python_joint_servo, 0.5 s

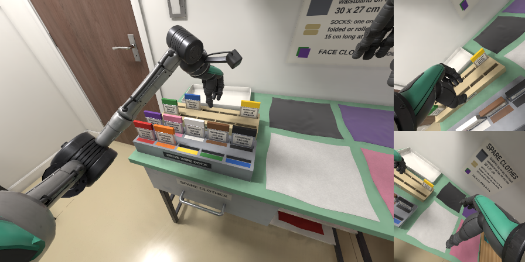R joints 105 41 -52 108 -111 110 -126, 511 -145 1129, 0 0 -100, 100 0 0, 96, tips 15 -12 123, 21 106 124, 4 106 125, -13 107 122, -28 104 102. L joints 68 31 -35 101 40 -93 28, 617 148 965, 6 0 -100, -98 16 -6, 31, tips 15 -24 124, 21 -70 125, 4 -70 125, -13 -70 122, -27 -72 110. Torso joints 180. Base. Head 20 30. Camera 176 31 1231, 69 30 -66, 33 -94 -7
right.servo_j([1.828, 0.721, -0.905, 1.878, -1.936, 1.914, -2.199])
right.gripper.move(0.096)
right.move_thumb(0.015, -0.012, 0.123)
right.move_index(0.021, 0.106, 0.124)
right.move_middle(0.004, 0.106, 0.125)
right.move_ring(-0.013, 0.107, 0.122)
right.move_little(-0.028, 0.104, 0.102)
left.servo_j([1.193, 0.543, -0.607, 1.759, 0.691, -1.617, 0.492])
left.gripper.move(0.031)
left.move_thumb(0.015, -0.024, 0.124)
left.move_index(0.021, -0.070, 0.125)
left.move_middle(0.004, -0.070, 0.125)
left.move_ring(-0.013, -0.070, 0.122)
left.move_little(-0.027, -0.072, 0.110)
torso.move(0.180)
base.move(0.000, 0.000, 0.000)
head.move(0.349, 0.523)

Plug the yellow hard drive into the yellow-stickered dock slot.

right.servo_j([1.827, 0.722, -0.904, 1.878, -1.936, 1.914, -2.199])
left.servo_j([1.384, 0.253, -0.735, 1.320, 0.563, -1.476, 0.462])
left.gripper.move(0.032)
left.move_index(0.021, -0.071, 0.125)
left.move_ring(-0.012, -0.070, 0.122)
